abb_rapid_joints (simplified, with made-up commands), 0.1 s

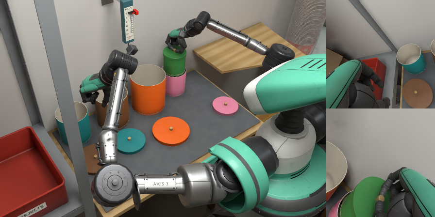R joints 91 27 -73 56 67 -64 18, 708 -164 224, 5 1 -100, 98 20 5, 3, tips 18 34 106, 19 58 108, 6 45 63, -10 43 56, -22 42 51. L joints 112 68 -79 108 70 -101 65, 482 337 353, 0 0 -100, -85 -53 0, 11, tips 15 -28 124, 15 -65 126, 7 -44 75, -10 -40 66, -22 -39 59. Torso joints 314. Base. Camera -294 696 1111, 57 -46 -68, -61 -79 3
T_ROB_R: MoveAbsJ [90.7,26.6,-72.6,56.0,67.2,-63.8,17.5], v10, fine, tool0;
T_ROB_R: g_MoveTo 2.6;
T_ROB_R: Set_thumb [17.7,34.0,106.1];
T_ROB_R: Set_index [18.9,57.7,108.2];
T_ROB_R: Set_middle [6.3,45.4,62.5];
T_ROB_R: Set_ring [-10.1,43.2,55.7];
T_ROB_R: Set_little [-22.0,42.3,50.8];
T_ROB_L: MoveAbsJ [112.1,68.3,-78.9,108.3,70.3,-101.2,64.5], v10, fine, tool0;
T_ROB_L: g_MoveTo 11.5;
T_ROB_L: Set_thumb [15.0,-28.1,124.3];
T_ROB_L: Set_index [15.1,-65.2,125.7];
T_ROB_L: Set_middle [6.5,-44.0,74.6];
T_ROB_L: Set_ring [-9.9,-40.0,65.9];
T_ROB_L: Set_little [-21.6,-39.0,59.5];
Set_torso [313.7];
Set_base [0.0,0.0,0.0];

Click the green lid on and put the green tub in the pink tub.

T_ROB_R: MoveAbsJ [89.0,27.3,-72.8,57.3,66.3,-62.5,18.4], v80, fine, tool0;
T_ROB_R: g_MoveTo 0.0;
T_ROB_R: Set_thumb [18.6,42.4,101.5];
T_ROB_R: Set_index [20.5,47.7,102.3];
T_ROB_R: Set_middle [6.3,44.6,63.0];
T_ROB_R: Set_ring [-10.4,42.6,56.0];
T_ROB_R: Set_little [-21.5,41.9,51.0];
T_ROB_L: MoveAbsJ [112.1,68.4,-78.8,108.4,70.3,-101.3,64.5], v10, fine, tool0;
T_ROB_L: Set_thumb [14.8,-27.9,124.2];
T_ROB_L: Set_index [14.9,-65.2,125.7];
T_ROB_L: Set_middle [6.5,-44.0,74.7];
T_ROB_L: Set_ring [-10.0,-40.1,65.2];
T_ROB_L: Set_little [-21.2,-39.1,59.3];
